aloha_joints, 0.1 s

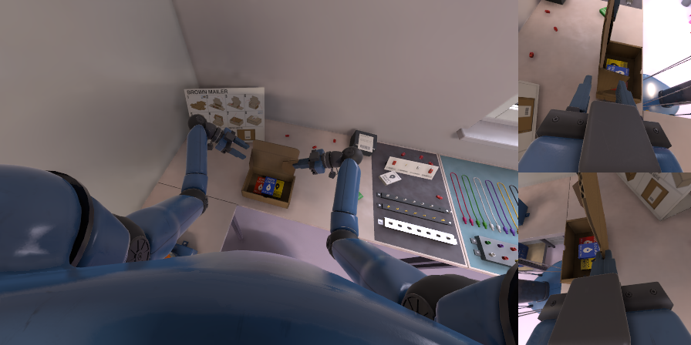R joints 6 17 87 56 -98 -80, 553 -81 177, 8 81 -57, 100 -9 2, 4. L joints 14 26 78 56 -111 -91, 567 158 204, -3 -81 -59, -100 7 -4, 47. Torso joints 692. Base. Camera 97 11 851, 50 8 -86, 17 -99 0
[0.245, 0.451, 1.362, 0.984, -1.939, -1.589, 0.50, 0.103, 0.292, 1.510, 0.972, -1.707, -1.403, 0.04, 0.692, 0.000, 0.000, 0.000]

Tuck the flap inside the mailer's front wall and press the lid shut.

[0.299, 0.361, 1.607, 0.956, -1.978, -1.570, 0.50, 0.102, 0.250, 1.568, 0.970, -1.681, -1.454, 0.00, 0.692, 0.000, 0.000, 0.000]
